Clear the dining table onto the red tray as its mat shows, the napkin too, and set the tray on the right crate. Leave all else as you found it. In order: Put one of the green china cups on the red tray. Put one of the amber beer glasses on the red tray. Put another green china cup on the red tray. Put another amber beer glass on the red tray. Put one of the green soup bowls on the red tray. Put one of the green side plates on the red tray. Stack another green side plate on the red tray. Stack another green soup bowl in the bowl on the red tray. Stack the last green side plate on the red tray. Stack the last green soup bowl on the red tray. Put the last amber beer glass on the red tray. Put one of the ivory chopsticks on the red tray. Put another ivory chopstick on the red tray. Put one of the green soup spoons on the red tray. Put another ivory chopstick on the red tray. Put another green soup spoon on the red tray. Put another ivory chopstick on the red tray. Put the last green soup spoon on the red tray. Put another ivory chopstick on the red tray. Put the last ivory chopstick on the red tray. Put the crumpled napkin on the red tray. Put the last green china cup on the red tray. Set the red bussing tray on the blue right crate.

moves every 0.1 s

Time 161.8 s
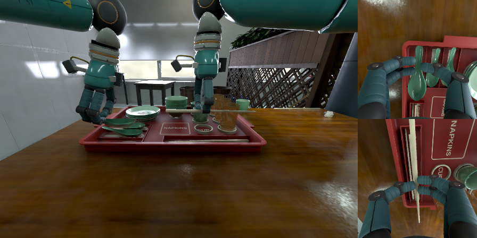C521 R517525335500600500500500600002t500488630i512507630m488507630e582478299 L449531330472596500500500600009t500515629i512489630m488488631e402470291 E500521

hold
R499512500500500503500 L503507500496501506500
R497525500500500505500 L505514500492501511500e527502514
R498533501500501506500 L506519501492501511500e531499515
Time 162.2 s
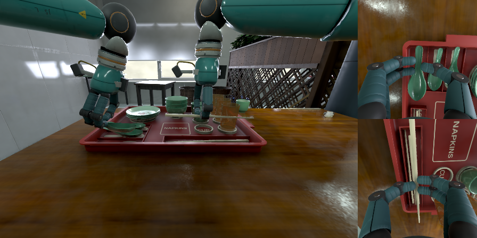C521 R517531335497600500500500600002t500488630i512507630m488507630e583481298 L450534330465593494501506600009t500515629i512489630m488488631e408470294 E500521

R498533500500501507500 L504519501494501509500e526498511
R499527499 L502517500497500505500e516500506
R501519500500500502500 L501512500e507500503
R505510500 L500507500500500500500
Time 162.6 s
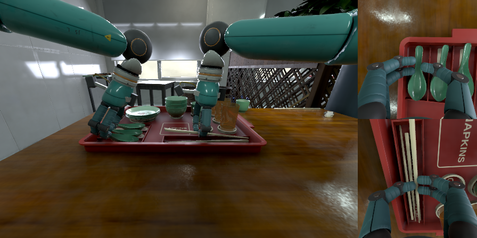C521 R516542335490600500501500600002t500488630i512507630m488507630e585488296 L451541330457590489500512599009t500515629i512489630m488488631e415470298 E500521

R508504500
R506500500
hold
hold
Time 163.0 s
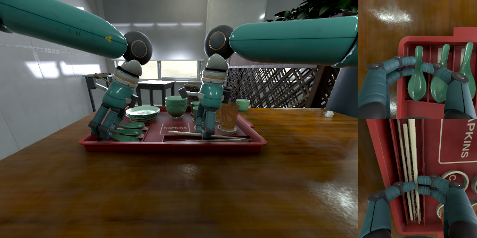C521 R518543335490599500501500600002t500488630i512507630m488507630e588489295 L451542330457590489501512599009t500515629i512489630m488488631e415470298 E500521

hold
Rt500502499i500499500m500499500 Lt500498499i500501500m500502499
R500499500t500499500i500499500m500499500 L500499500t500500499i500501500m500501500
Rt500498500i500502500m500502500 L500498500t500502500i500498500m500498500
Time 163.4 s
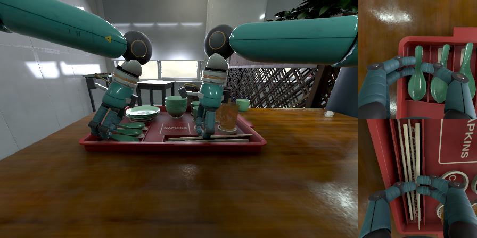C521 R518543335490599500501500600001t500489629i512507630m488507630e588489295 L450542330457590489501512599009t500515629i512489631m488488631e415470298 E500521

R500499500t500494500i500507500m500507500 L500498500t500503500i500497500m500497500
R500498500t500496500 Lt500504500i500495500m500495500
R500495500m500506500 L500497500i500495500m500495500
R501482500500501500500i500503500 L501488499t500501500i500496500
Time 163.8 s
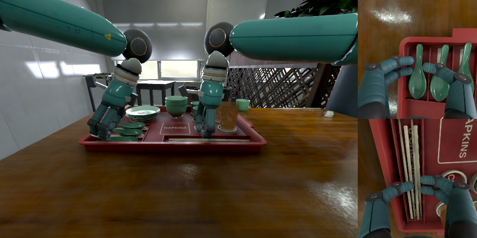C521 R518541335490599500501500600012t500484629i512513630m488514630e588488295 L451540330457590489501512599018t500519629i512485631m488484631e415470298 E500521

R505467501500502500500 L505480498501500498500e499483500
R519457504500505500500 L521484494502500492500t500500501e500481500
R535455507500509500500 L537493489503499485500e500491500
R541459507500510500500 L547498486504499481500
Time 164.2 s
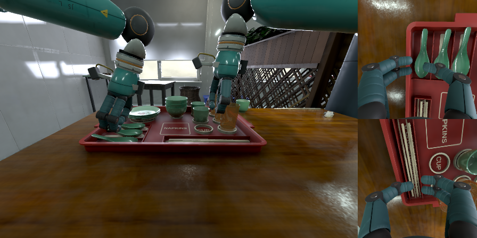C521 R529523337490599501510500599013t500484629i512514630m488515630e594480295 L462535327471596493501508600019t500519630i512483631m488482631e415464297 E500521

R537466506500508500500 L549498486505499481500
R523484504 L545498487504498482500e498512499
R509500502499502499500 L538498488503499484500
R502506501 L525499492503499489500
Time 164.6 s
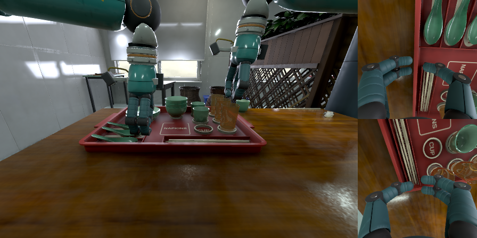C521 R537518338490600501516500599013t500484629i512514630m488515630e600475292 L481535322496600499501501600019t500519630i512483631m488482631e414468297 E500521

R500505500500500500500 L514500496502500494500
L506500499500500497500
L503500499
L501500500500500499500
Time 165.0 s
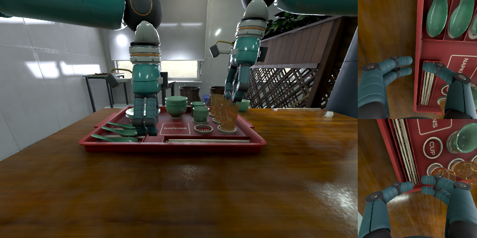C521 R537518338490599501516500599013t500484629i512514630m488515631e601476292 L484535321500600500501500600019t500519630i512483631m488482631e414469297 E500521

hold
hold
hold
L501510500t500507500i500492500m500493500
